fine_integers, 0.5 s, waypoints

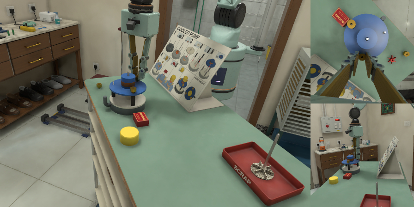R 710 -276 132, 0 0 -100, -18 -98 0, 22. Camera 1507 66 499, -82 -26 -50, -35 93 8
70964,-27607,13194,-31283,2867,-35,2190

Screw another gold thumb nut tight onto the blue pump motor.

70883,-27806,13107,-31151,4096,-39,3690
